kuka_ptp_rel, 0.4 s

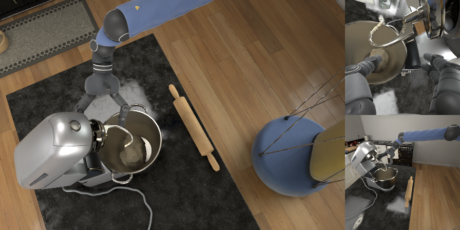R joints 91 -14 -104 34 -40 46 123, 943 457 253, -15 75 -64, 82 46 35, 105, tips 0 -65 176, 15 63 178, -15 63 178. Torso joints 862. Camera 583 663 1186, 14 -31 -94, -94 -33 -4

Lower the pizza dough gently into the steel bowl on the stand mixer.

PTP_REL {A1 3.30, A2 -1.38, A3 -8.30, A4 -7.64, A5 6.51, A6 11.46, A7 5.10}
GRIP(105.3)
